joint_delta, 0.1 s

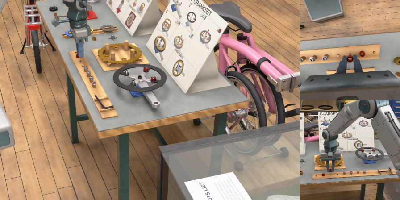R joints -30 38 -5 96 4 46 31, 545 237 46, 0 0 -100, 14 99 0, 18. Torso joints 520. Base. Camera -69 -1473 985, 40 74 -54, 88 -47 1

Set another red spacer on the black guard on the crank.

R504469498492497539496482
